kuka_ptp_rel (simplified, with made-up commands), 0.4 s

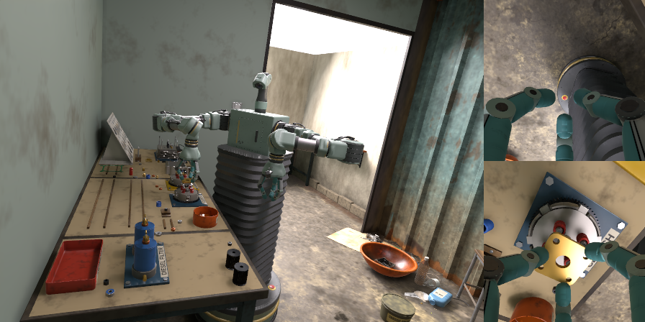R joints 85 26 -83 111 -133 118 80, 440 -77 117, 0 0 -100, -82 57 0, 46, tips 0 -27 146, 30 15 147, -29 15 147. L joints 94 69 -91 133 -123 110 -18, 351 311 132, 0 0 -100, 69 -72 0, 24, tips 0 20 147, 17 -10 146, -18 -10 147. Torso joints 390. Base. Camera 1381 847 550, -80 -55 -24, -58 80 13

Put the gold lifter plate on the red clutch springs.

R: PTP_REL {A1 -0.08, A2 -0.01, A3 -0.03, A4 0.09, A5 -0.06, A6 -0.05, A7 0.13}
R: GRIP(31.0)
L: GRIP(23.5)
